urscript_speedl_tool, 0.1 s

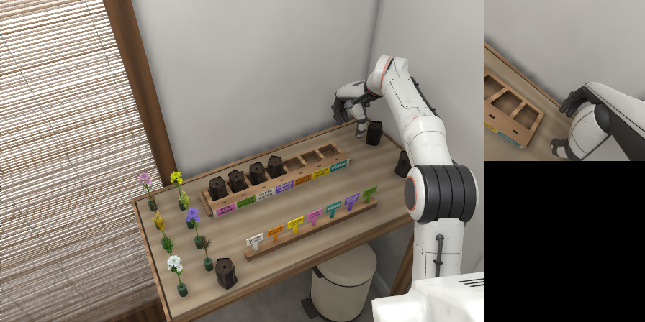R 292 794 982, 11 99 4, -40 1 92, 65, tips 21 23 177, 34 109 178, 9 109 178, -14 57 94, -30 56 84. Base. Camera 918, -5 68 73, 100 8 0

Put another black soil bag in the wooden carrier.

speedl(in_tool([-0.214, 0.004, 0.034, -0.02, -0.11, 0.00]), a=5)
rq_move(134)
set_thumb([0.000, 0.000, 0.000])
set_index([0.000, 0.000, 0.000])
set_middle([0.000, 0.000, 0.000])
set_ring([0.000, 0.000, 0.000])
set_little([0.000, 0.000, 0.000])
set_base([0.000, 0.000, 0.00])
